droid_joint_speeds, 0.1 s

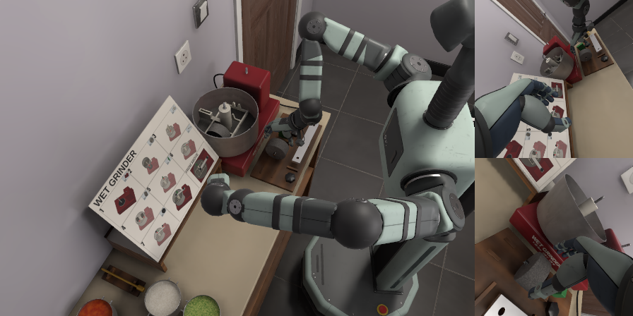R joints 111 24 36 130 61 44 31, 418 -213 919, -1 0 -100, 94 -35 0, 81, tips 13 -9 103, 18 88 105, 4 89 106, -11 89 102. L joints 133 26 27 80 -1 -53 -81, 564 151 1146, 1 0 -100, -17 98 -1, 45, tips 12 -11 104, 18 -68 106, 3 -68 105, -10 -69 102. Torso joints 822. Base. Camera 450 640 2085, 8 -55 -83, -100 -9 -4

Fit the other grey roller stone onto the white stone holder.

[-0.21, -0.02, -0.07, -0.20, -0.17, 0.13, -0.16, 0.00, 0.000, 0.000, 0.000, 0.000, 0.000, 0.000, 0.000, 0.000, 0.000, 0.000, 0.000, 0.000, 0.00, 0.00, 0.00, 0.00, 0.00, 0.00, 0.00, 0.44, 0.000, 0.000, 0.000, 0.000, 0.000, 0.000, 0.000, 0.000, 0.000, 0.000, 0.000, 0.000, 0.001, 0.000, 0.000, 0.00]
